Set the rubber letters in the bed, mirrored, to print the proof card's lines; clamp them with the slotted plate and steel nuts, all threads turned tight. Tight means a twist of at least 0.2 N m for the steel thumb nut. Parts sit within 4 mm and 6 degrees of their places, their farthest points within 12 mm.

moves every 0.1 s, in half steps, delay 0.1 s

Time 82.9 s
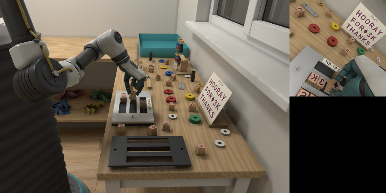C528 R491601449487599499599513502007t515532624i515564625m507545563r490542556l478542551e437557376

R498524501
R498522501
R499516502
R501510504
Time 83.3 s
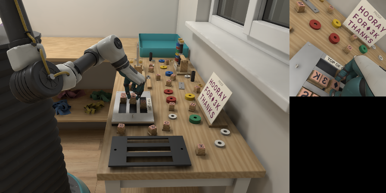C528 R491606448488599499599512501007t515532624i515564625m507545563r490542556l478542551e433559378

R504504507
R504502507501500496500
R498502506501500488500
R491504502501500484500
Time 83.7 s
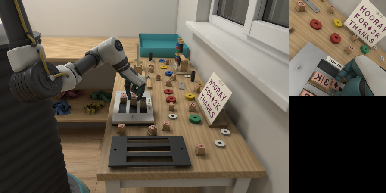C528 R492608449489599499599511501007t515532624i515563625m507545563r490542556l478542551e432560379

R489506501501500484500
R491504502500500485500
hold
R498500501
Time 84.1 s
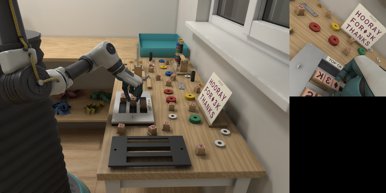C528 R490609449500600500600500501007t515532624i515563625m507544563r490542556l478542551e424563380

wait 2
Rt502512497i501489497r500501500
Rt501504499i501496499
Rt500499500i500501500r500499500
Rt500497500i500503500r500499500
Rt500495500i500505500
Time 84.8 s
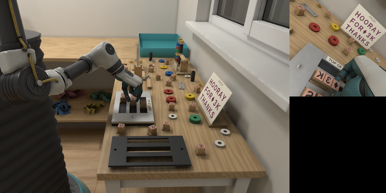C528 R490609449500600500600500501009t515531625i515564626m507544563r490543556l478542551e423563380

hold
Rt500497500i500501500m500499503r500499502l500499501
Rm500499506r500499506l501497503
R499494502m500498507l500499503
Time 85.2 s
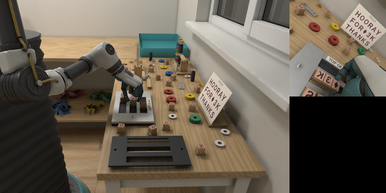C528 R490609449500600500600500501015t515526625i515569626m507544563r490541556l478542551e423563380

R499482502m500500503l501498506
R501466504500498500500m500500502r500500502
R520462518500480500500m500500502r500500502l501499504
R544466534500456500500m500499503r500500502
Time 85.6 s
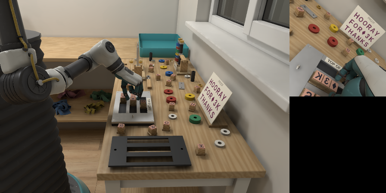C528 R490606449500600500600500502015t515526625i515568626m507543569r490541562l479539557e425562379

R569478541500434500500m500500502r500500502l500500502
R584488539499418502500m500500502r500500502
R587496523499414502500
R583498510500416500500m500501502
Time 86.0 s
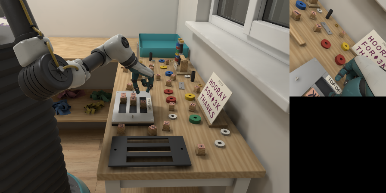C528 R503602457500600499591501542014t515526625i515568626m507542572r490541565l479539559e444552374

R571498494502426501500
R556494485502440501500
R548494479502450501500
R544496477502452499500
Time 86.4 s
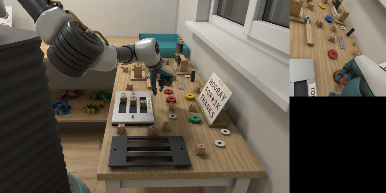C528 R518602456499600499557501582015t515526625i515568626m507543574r490541565l479539560e464533370

R546498472501454498500
R541498468500456500500
R536498469500458500500
R523502478502468501500
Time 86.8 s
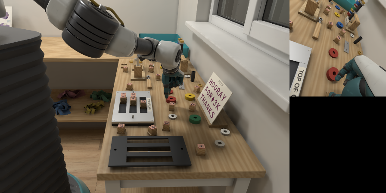C528 R527602450500600499528501596015t515526625i515568626m507543574r490541565l479539560e472523372

R510506486502482501500
R502504494500492500500
hold
hold
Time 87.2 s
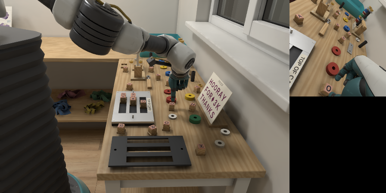C528 R531604447500600500513500599015t515526625i515568626m507543574r490541565l479539560e474524375

R498508501
R496520501
R496530501
R497532503
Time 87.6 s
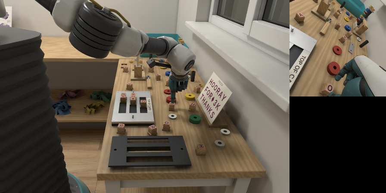C528 R531606447500600500513500599015t515526625i515568626m507543574r490541565l479539560e473527376

R498528501
R498518501
R498506501
hold
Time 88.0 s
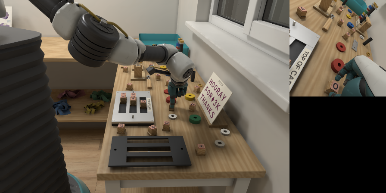C528 R531612447500600500513500599015t515526625i515568626m507543574r490541565l479539560e470533380

hold
Rt500506500i500495500
hold
Rt500506500i500494500
Rt500501500i500498500
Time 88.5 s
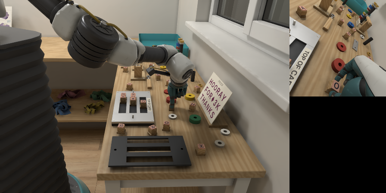C528 R531612447500600500513500599010t515529625i515565626m507543574r490541565l479539560e470533380

Rt501506498i501493498l500500499
Rt501511496i502488496m500500497r500500497l501500497
Rt501515495i502485495
Rm500500497
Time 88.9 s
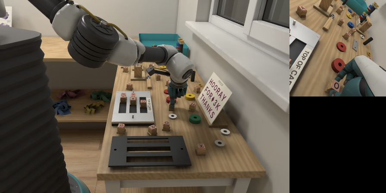C528 R531612447500600500513500599008t515530624i516563625m507543572r490541564l479539558e470533380

R498494501t501515496m500500497r500500497l501500497
R498478501m500500497
R499458504500502500500t502515496m500500497r500500497
R500440521500518500500m500500497r499500497l500500498
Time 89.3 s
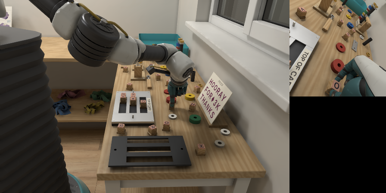C528 R531610447500600500513500599007t515531624i515563625m507544569r491540561l480539555e470532379

R497434539502536501500
R492448543502548499500m500500497r500501497l500501498
R483474537505550497500
R478492533505552497500
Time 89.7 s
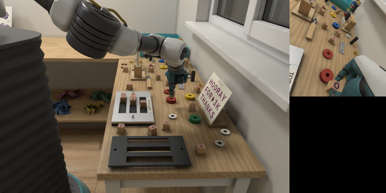C528 R531599454501600501537499593007t515531624i515563625m507544565r490541558l479540553e472525374

R478496527505554497500m500501498r499501499l500501499
R469496512503558497500
R459496496504558495500
R453496488504558495500r500502499l500501499
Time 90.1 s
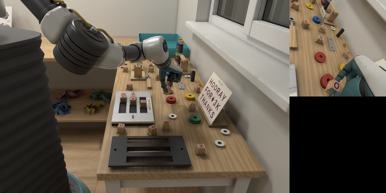C528 R525599458503600503569496572008t515531624i515563625m507545563r490542557l479541551e465535373

R438498469504566495500
R422498446502574492500
R416496432502572492500
R421496429502562494500
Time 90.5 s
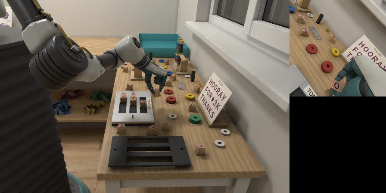C528 R512599450509600503594491532008t515531624i515563625m507545563r490543556l478542551e453542368

R440502443499542496500
R463510464499524498500
R482510482498512499500
hold
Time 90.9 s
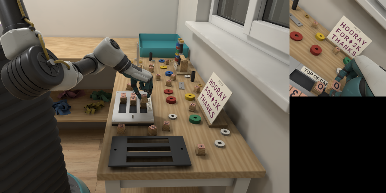C528 R501600439513599501599487506008t515531624i515563625m507545563r490543556l478542551e440547363

hold
hold
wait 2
R499498504
R501500504
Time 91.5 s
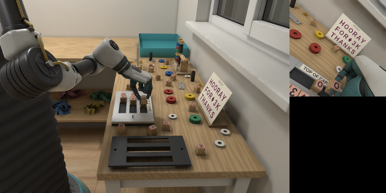C528 R501600438512599500599488505008t515531624i515563625m507545563r490543556l478542551e439548363

hold
hold
hold
R497510503
R496522505
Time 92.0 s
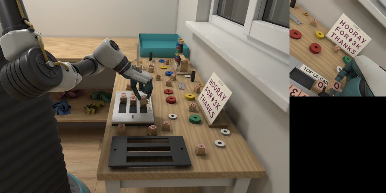C528 R501601439512599500599488505008t515531624i515563625m507545563r490543556l478542551e439548363

R496528505500502500500
R497524503
R498518501
R498512501
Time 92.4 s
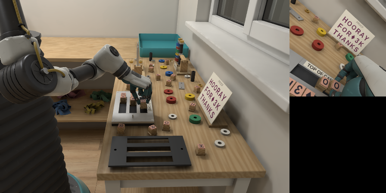C528 R501606439512599500599488504008t515531624i515563625m507545563r490543556l478542551e434552366

R496506505
R496502507
R498502506500500506500
R503504503500500515500
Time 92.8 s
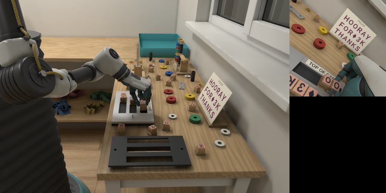C528 R501608440512599500599488504007t515531624i515563625m507545563r490543556l478542551e433554367

R506506502499500518500
R506504502499500516500
R503502503
hold
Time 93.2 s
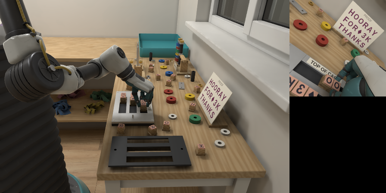C528 R501609440501600500600499504007t515531624i515563625m507545563r490543556l478542551e438551367

hold
Rt501510497i502489497
Rt500503499i501496499
Rt500499500i500501500
Rt500497500i500503500
Rt500496500i500504500
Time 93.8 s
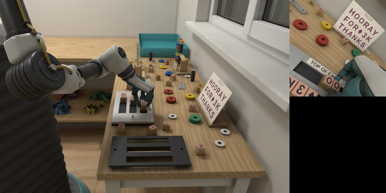C528 R501610440500600500600500504010t515530624i515564626m507545563r490543556l478542551e439551367

hold
R499496502t500497500m500499503r500499502l500499501
Rm500499506r500496504l501498505
R499494502m499498507r500499505l500499504
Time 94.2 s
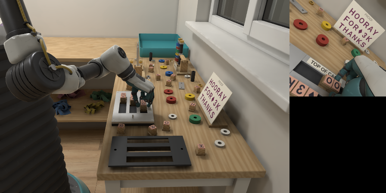C528 R501610440500600500600500504015t515526624i515568625m507544565r490543557l478541551e439551367

R499480502m499500506r500499503l501498504
R502464509m500500502r500501504l500499504
R516460538504506501500m500500502l501499504
R534466570508514500500m500500502r500501503l500501503
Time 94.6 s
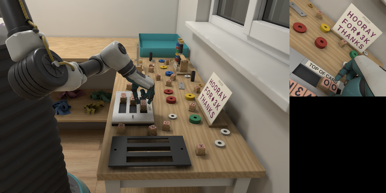C528 R502605440500600500600500504015t515526624i515568626m506543571r490541562l478539557e441549366

R545478596510518501500r500500502l500500502
R550490608511520499500m500500502l500500501
R553496611511522499500m500501502r500499501
R553498611513522498500r500499501
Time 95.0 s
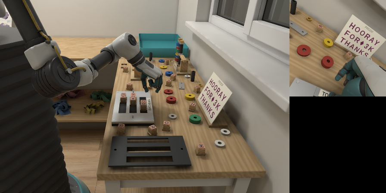C528 R511602460501600508600500491015t515525624i515568626m506543573r490541565l478539559e441560387

R552498609513520498500
R551498611514520496500
R551496611512522495500
R550496608512522495500
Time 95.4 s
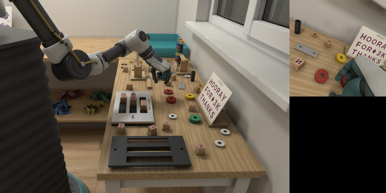C528 R522602483503599516597501477015t515525624i515568626m506544574r490541566l478539560e442563417

R547496601512520495500
R543500590510518495500
R530504563507512496500
R515508534505508497500
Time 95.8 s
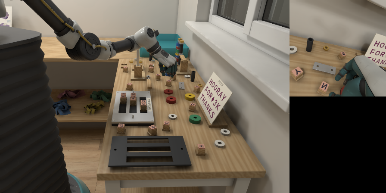C528 R532602504508597522593501464016t515525624i515568626m506544574r490541566l478539560e446554443

R505506510
hold
R499498498501500498500
hold
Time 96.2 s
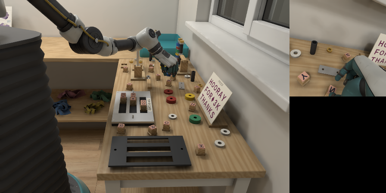C528 R533604507509597524592501462016t515525624i515568626m506544574r490541566l478539560e447549449

hold
hold
hold
R497494495
hold
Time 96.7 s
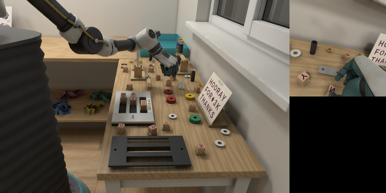C528 R533604507510597524592500462016t515525624i515568626m506544574r490541566l478539560e447550449

hold
hold
R497506497
R497518497501498498500
R497530497
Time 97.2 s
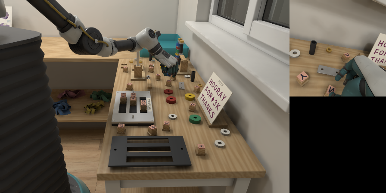C528 R534604506510597524592500462016t515525624i515568626m506544574r490541566l478539560e447550448

R496532499
R498524499
R498514499
R498504499
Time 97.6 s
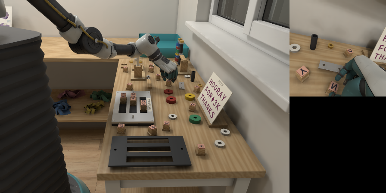C528 R533611506510597524593500463016t515525624i515568626m506544574r490541566l478539560e447550449

hold
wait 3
Rt501505500i500495500
hold
Rt500505500i500495500
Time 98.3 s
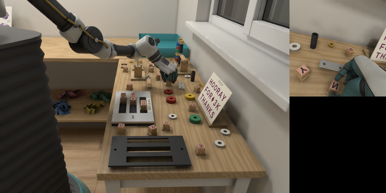C528 R533612506510597524593500463014t515526624i515567626m506544574r490541566l478539560e447549449

Rt500504500i500494500
Rt500503499i500495499
Rt501508498i501490497m500500497r500500498l501501498
Rt501514496i502486495r500500497
